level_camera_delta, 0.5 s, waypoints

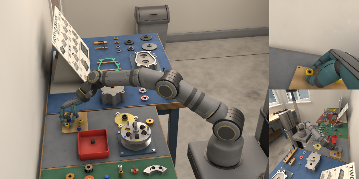R -282 959 1164, -8 82 -57, -99 0 15, 6, tips 13 26 104, 13 52 105, 5 36 60. Base. Camera 979, -1 56 83, 100 1 0

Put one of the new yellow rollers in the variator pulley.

R570460470548508491494t501508498i501494499m500500496 B500500500
